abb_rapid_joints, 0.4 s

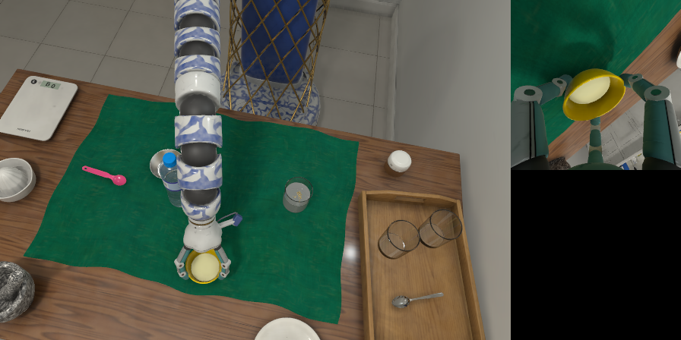R joints -1 29 -7 0 -3 -20 5, 1060 4 38, 44 9 -89, 87 18 45, 78, tips 0 -47 147, 41 22 149, -41 23 148. Torso joints 428. Camera 1280 133 986, -47 -6 -88, -20 98 5
MoveAbsJ [-1.0,29.5,-7.4,-0.1,-2.6,-20.3,4.8], vmax, fine, tool0;
g_MoveTo 77.9;
Set_thumb [0.0,-47.0,146.8];
Set_index [41.1,22.2,148.5];
Set_middle [-41.5,22.6,148.2];
Set_torso [427.8];

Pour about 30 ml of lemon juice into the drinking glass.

MoveAbsJ [1.3,29.8,-9.0,0.0,-2.8,-20.8,5.7], vmax, fine, tool0;
g_MoveTo 63.5;
Set_thumb [0.0,-39.8,147.2];
Set_index [28.2,17.0,146.5];
Set_middle [-28.3,17.3,146.5];
